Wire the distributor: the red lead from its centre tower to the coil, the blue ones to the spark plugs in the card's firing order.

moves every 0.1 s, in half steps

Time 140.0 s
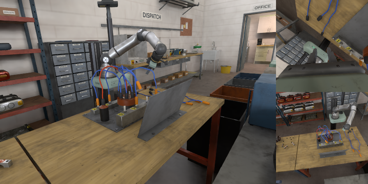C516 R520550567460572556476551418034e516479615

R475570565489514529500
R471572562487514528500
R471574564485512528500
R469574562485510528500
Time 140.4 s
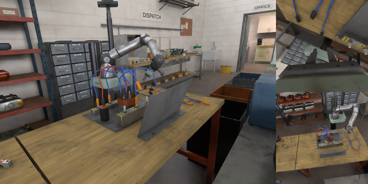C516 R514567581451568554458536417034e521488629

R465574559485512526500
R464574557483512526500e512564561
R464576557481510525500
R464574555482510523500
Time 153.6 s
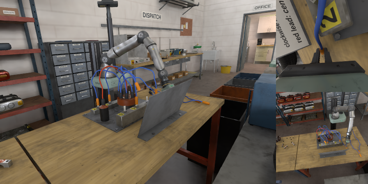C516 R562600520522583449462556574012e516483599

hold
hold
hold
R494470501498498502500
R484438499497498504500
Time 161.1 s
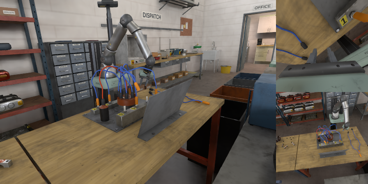C516 R513582587473589537404479481035e485452589

R543526522534484494500
R545528520532484493500
R545528520531486495500
R546530518531486495500
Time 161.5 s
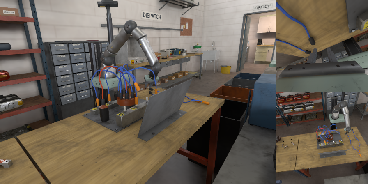C516 R523588592471578555407489466035e492464579

R542536517531486495500
R537542521529486495500
R528536517521490496500
R513516506511496498500
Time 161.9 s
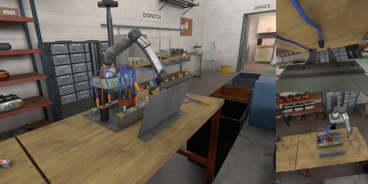C516 R530595596467568566410500456035e500480570

hold
R498500500
hold
R497508506
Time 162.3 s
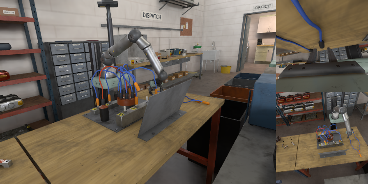C516 R530595596468567566410500456035e500481570

R494522511502498502500
R493532517504496503500
R493534517504496501500
R492526513504498501500
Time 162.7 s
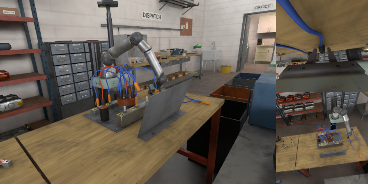C516 R528602599465565567411500454035e503486569

R497512506
hold
hold
R500500500500500500465
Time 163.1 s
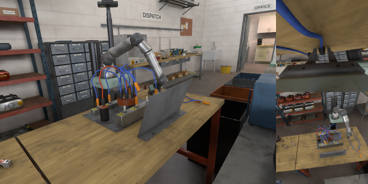C516 R528603600465565568411500454034e503487569

hold
hold
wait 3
R494468497492500501500
R491438492484502501500e475428526
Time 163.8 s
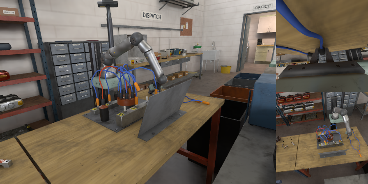C516 R528600599465566566411499454021e502484570

R488432490475502502500e469414537
R485442483469504503500
R481450480465506502500
R480456476464508500500
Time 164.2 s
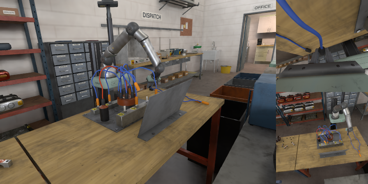C516 R524587596466579551410488459021e495466580

R482460473465508500500
R483462469465510500500
R482464464465510500500
R483466460465512500500
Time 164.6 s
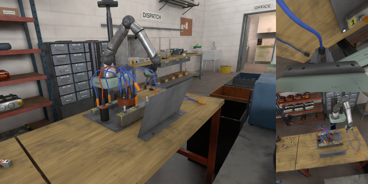C516 R520578589470590530407479471021e488453592

R483470456468512498500
R482472454468512496500
R484476451466514496500
R485482449466514498500
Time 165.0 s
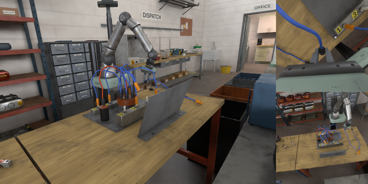C516 R517572578474596509404476486021e481446600

R485492449465512500500
R487500447465510500500
R489506447465510500500
R489512447464510500500
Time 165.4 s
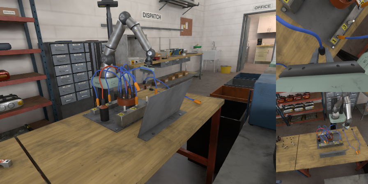C516 R513571567474596487403474502021e482445606

R487514445464508500500
R486514441465508502500
R483510434465508502500
R480506429464508500500
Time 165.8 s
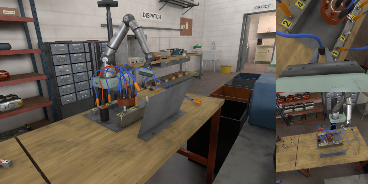C516 R510574553472589463404476515021e489449611

R475498425464510498500
R472492418464510496500
R469486411466510496500
R465480407467510494500
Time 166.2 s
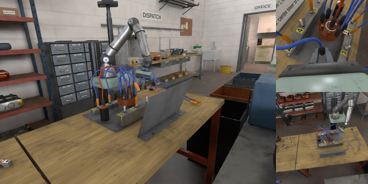C516 R504573535470577443405484528021e498456618

R462478404467510492500
R462480406467510492500
R469492422473508493500
R477502443481504495500
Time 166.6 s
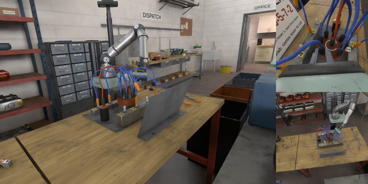C516 R496569515470564429407497537021e510469622

R487504469490502496500
R495502491
hold
hold
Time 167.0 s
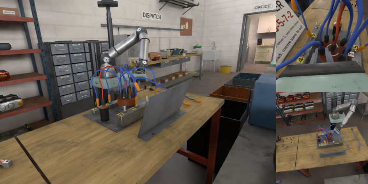C516 R495570511470561427408500538021e514474622

R500508500502496502500
R500516500503494505500
R500524500
R500528500
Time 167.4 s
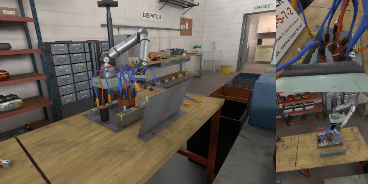C516 R495573511471562427407498536021e516477622

R498530500502500500500
R496528499504500501500
R496522499
hold
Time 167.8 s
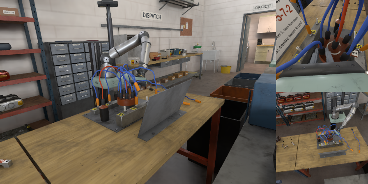C516 R495576511471561426406498535021e518481623

hold
R498508500
R498500502502500502500
R498498502
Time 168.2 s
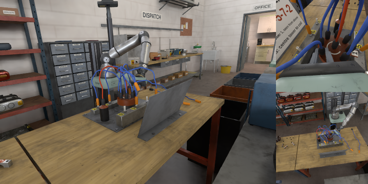C516 R495576511471561427406498535021e518481623

hold
hold
R498498502500502500510
R498498502500502500506
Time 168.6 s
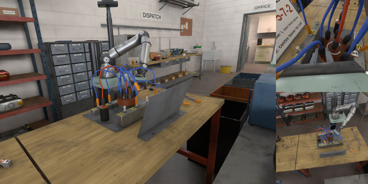C516 R495576511471561427406497535031e518481623

hold
hold
R506488513e487476504
R514468535e470450521
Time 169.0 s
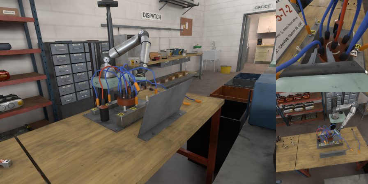C516 R495575512470561427407497536027e517479623

R523464557503504496503e457434527
R531484578508510487500
R538504586513516482500
R541514582514520478500
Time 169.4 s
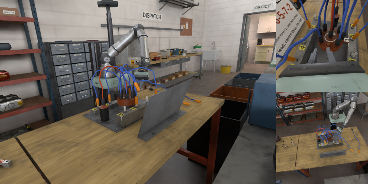C516 R502571528471568432409503542030e506464628

R542520572516520476500
R544520562516520476500
R544516548514520476500
R547514535517520474500
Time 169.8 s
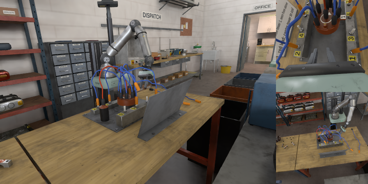C516 R511575543475580445418513556030e500457625

R551512523517520474500
R553508511515518474500
R556504504515518474500
R556502495515518472500
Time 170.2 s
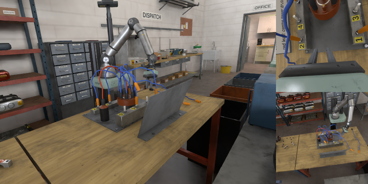C516 R523576546484589458431521570030e497454616

R559502488515518472500
R562502482515518474500
R565502479515518474500
R569504477513518472500
